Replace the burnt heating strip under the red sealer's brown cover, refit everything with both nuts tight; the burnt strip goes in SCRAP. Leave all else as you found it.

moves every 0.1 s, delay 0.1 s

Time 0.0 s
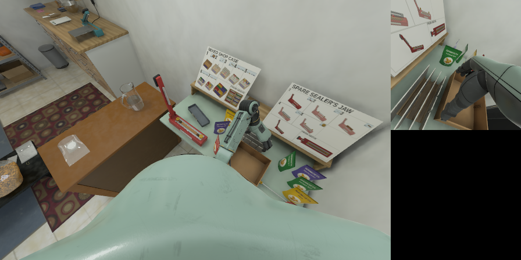C560 R595681338507600507572500431115t519487648i527625649m505626650r484626645e526655283

hold
Rm500498500
Ri497500500m500477498r500488501
Ri495500500m501448482r500451492
Ri494500499m502437455r502431465
Ri495500499m502456451r503443438
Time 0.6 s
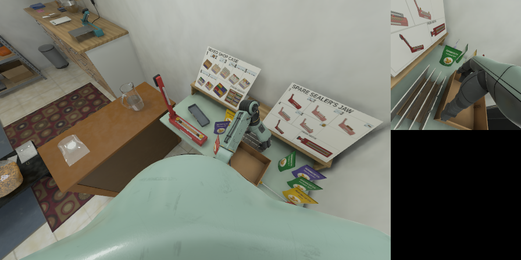C560 R595681338507600507572500430090t519487648i522623649m506570628r483573633e526655283

Rm502483467r504475447
Rm501496487
Rm500499493r500500492
Ri500501500m500500494
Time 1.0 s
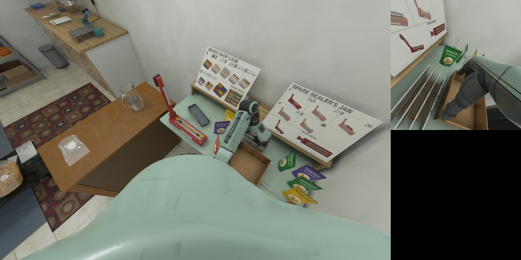C560 R595681338507600507572500430080t520487647i520620650m508553594r487548580e526655283

R498499501501498499500t500503501i500498500m500500496
R494497502502496497500t500507501i500494500
R489495503504493495500t500510501i500491500
R485494504506491493500t500510500i500491500
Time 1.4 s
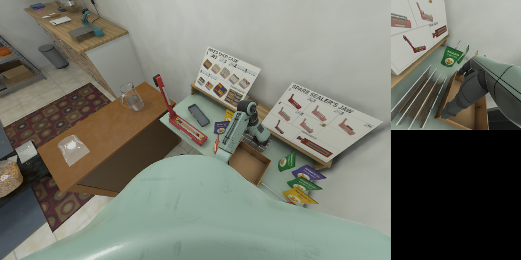C560 R593680339510599511576499435069t520494649i520613650m508553590r487548580e522657279

R482493505506489492500t500510500i500491500
R480492506507487491500t500510500i500490500
R477493507508487490500t500510500i500490500
R474494506508487490500t500511500i500490500
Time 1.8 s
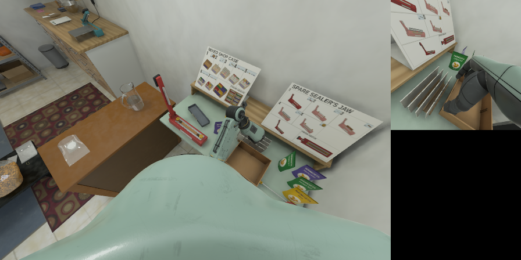C560 R585676342520595524586494450050t520507649i520600650m508553590r487548580e513662269

R471496507509487491500t500511500i500490500
R469497507509487491500t500510500i500494500
R468498507509487491500t500510500i500495500
R467499508509487491500t500502500i500494499
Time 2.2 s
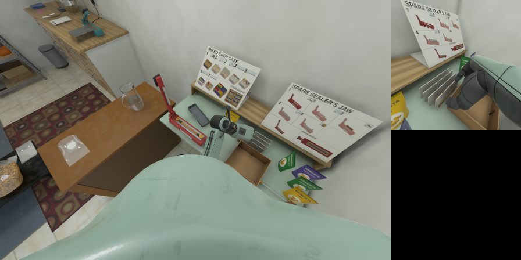C560 R571674346527587541593486467032t520521649i520591650m508552590r487548580e505666253

R465500508509487491500t501517497i502478496m500500497r500501497
R462500508508487492500t500501500i500498500m500500501r500501500
R458501509505486494500t499499500i499503501m500500501r500500501
R454502509500485497500t499495501i498510501
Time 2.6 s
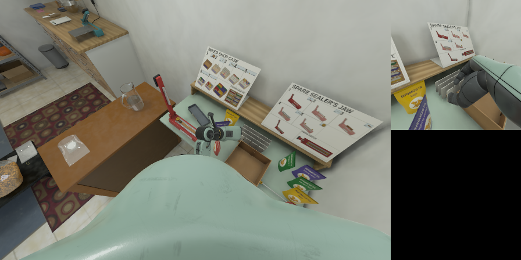C560 R554674350528579555596477485023t520526648i520583650m508552590r487549579e501667239

R453503509494487500500
R454505508490489504500i500502500
R456506508487489506500
R458507507485490506500
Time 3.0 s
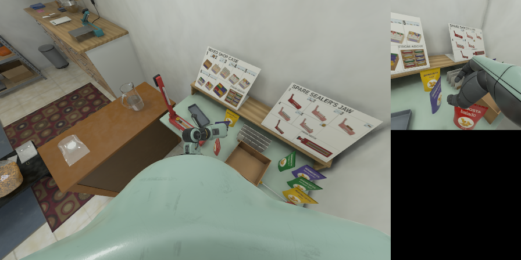C560 R533676353516586548598479505026t519525649i520587650m508552590r487548580e501667240

R462509507485491506500
R467512506484492506500
R473516504483494505500
R479520503483495504500
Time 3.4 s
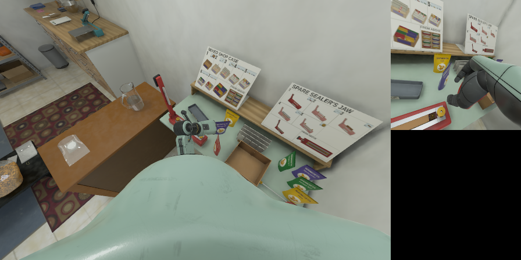C560 R518681354505596528597489520026t519525649i520587650m508552590r487548580e500667251

R485521503483496504500
R489520502484497503500
R492518501487498502500
R494514500491499502500
